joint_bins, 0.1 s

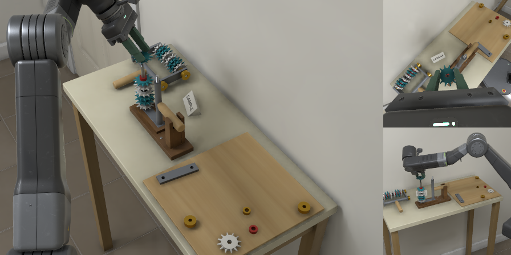R joints -40 58 43 -32 90 -71, 676 288 217, 22 -50 -84, -91 -41 0, 34. Torso joints 492. Camera -207 -527 1102, 58 43 -70, 59 -80 0

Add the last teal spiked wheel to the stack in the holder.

128 129 128 128 127 129 0 128
